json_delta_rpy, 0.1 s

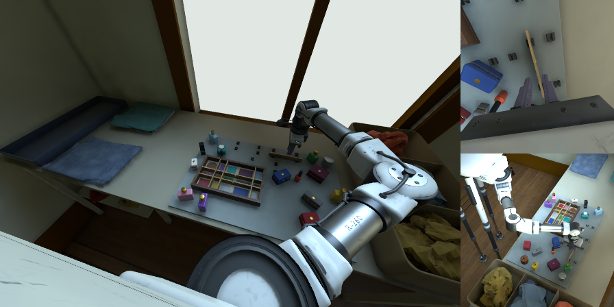R 821 -125 81, -1 1 -100, 100 -2 -1, 22. Base. Camera 247 21 621, 65 18 -74, 26 -97 0

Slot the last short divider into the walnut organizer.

{"arm": {"position": {"x": 0.0, "y": -0.1, "z": -8.1}}}
